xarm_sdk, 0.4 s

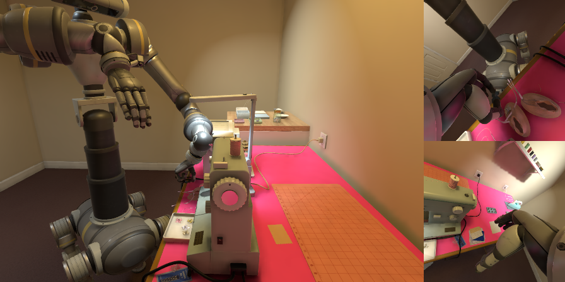R 594 -65 1142, 0 0 -100, 100 0 0, 81, tips 13 -10 103, 18 89 104, 3 90 105, -11 90 102, -24 88 86. L 390 202 810, 9 7 -99, 81 58 11, 6, tips 14 -25 90, 15 -51 91, 5 -37 57, -8 -34 51, -18 -34 46. Camera 1102 -279 1246, -72 63 -29, 66 75 -1
right.set_servo_cartesian([593.8, -65.2, 1142.0, -180.0, 0.0, 90.0])
right.set_gripper_position(850)
right.move_thumb(12.5, -10.4, 103.3)
right.move_index(17.8, 89.0, 104.3)
right.move_middle(3.3, 89.6, 105.3)
right.move_ring(-10.6, 89.9, 102.2)
right.move_little(-23.7, 87.8, 85.8)
left.set_servo_cartesian([390.0, 201.5, 809.9, 173.5, -0.5, 125.9])
left.set_gripper_position(68)
left.move_thumb(14.3, -25.1, 90.3)
left.move_index(15.0, -51.0, 91.4)
left.move_middle(5.5, -37.2, 57.1)
left.move_ring(-8.2, -34.1, 51.1)
left.move_little(-18.0, -33.9, 46.1)

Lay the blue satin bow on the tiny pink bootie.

right.set_servo_cartesian([593.6, -65.3, 1141.7, -180.0, 0.0, 90.0])
left.set_servo_cartesian([384.4, 233.1, 801.5, 174.6, -2.5, 109.2])
left.set_gripper_position(26)
left.move_thumb(14.4, -27.4, 89.4)
left.move_index(14.9, -48.4, 90.3)
left.move_middle(5.5, -37.3, 57.2)
left.move_ring(-8.2, -34.1, 51.0)
left.move_little(-17.8, -34.0, 46.1)
